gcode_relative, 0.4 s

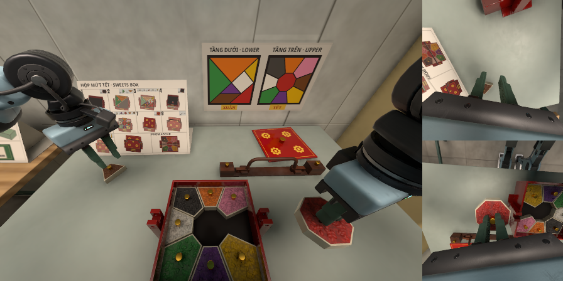R 313 -198 205, 0 -1 -100, -30 96 -1, 13. L 466 272 169, -3 -5 -100, -87 50 0, 28. Base. Head 0 41. Camera 219 0 451, 75 0 -66, 0 -100 0

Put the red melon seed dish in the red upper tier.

T1 G91 G1 X8.5 Y90.4 Z-1.6 A0.0 B0.1 C-0.5 S0.3
T2 G91 G1 X47.2 Y65.0 Z-46.5 A1.6 B-0.8 C12.6 S28.4
